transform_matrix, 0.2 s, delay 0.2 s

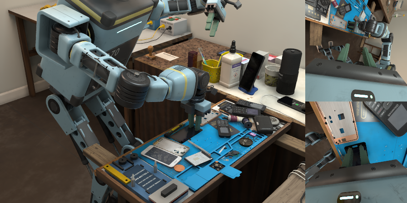R 470 -17 777, 0 3 -100, 97 -24 -1, 21. L 411 225 1089, 9 -72 -69, -14 -70 70, 41. Base. Camera 945 -1145 1535, -45 76 -47, 86 51 0
right matrix: 0.245 0.970 -0.004 0.470 0.969 -0.244 0.031 -0.017 0.030 -0.011 -1.000 0.777; gripper: 0.021
left matrix: 0.986 -0.138 0.090 0.411 -0.032 -0.697 -0.717 0.225 0.162 0.704 -0.692 1.089; gripper: 0.041
base: 0.000 0.000 0.000

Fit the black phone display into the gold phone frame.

right matrix: 0.244 0.970 0.004 0.472 0.969 -0.244 0.026 -0.019 0.027 -0.003 -1.000 0.774; gripper: 0.015
left matrix: 0.986 -0.137 0.090 0.412 -0.032 -0.697 -0.716 0.225 0.161 0.704 -0.692 1.089
